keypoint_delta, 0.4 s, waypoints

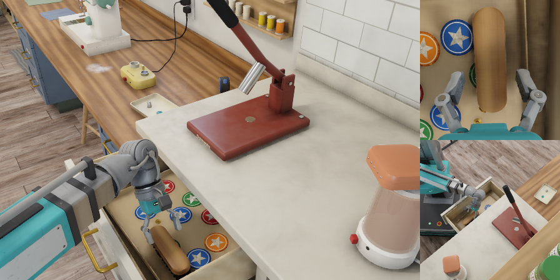R -105 704 606, 28 87 -40, -83 1 -56, 59. Camera 1497, 0 58 81, 100 0 0

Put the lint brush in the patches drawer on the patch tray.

R500412501499499498499498498
